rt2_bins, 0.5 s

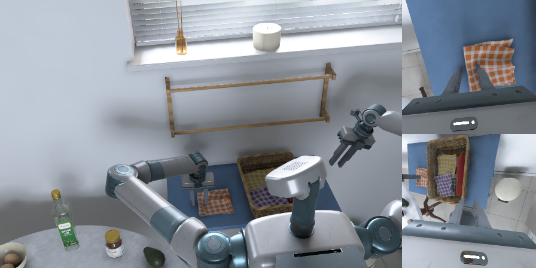R 557 -306 220, 14 37 -92, -1 -93 -37, 29. L 629 243 16, 18 -1 -98, -4 -100 1, 43. Base. Camera -752 311 1364, 81 -5 -58, -10 -99 -5

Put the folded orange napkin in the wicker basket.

0 128 128 128 128 128 128 197 128 125 129 129 128 128 195 128 128 128
